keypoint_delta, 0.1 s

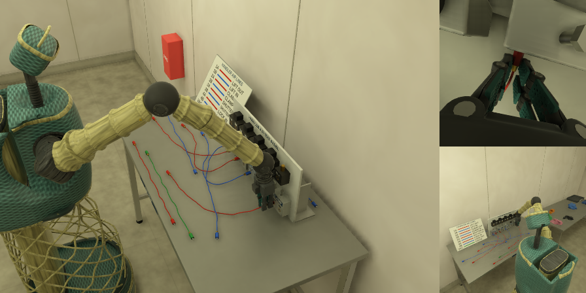R 191 1310 1297, 11 99 4, 40 -1 -91, 13. Base. Camera 1368, 0 61 79, 100 0 0

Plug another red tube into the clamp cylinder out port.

R500500500492499513505499486
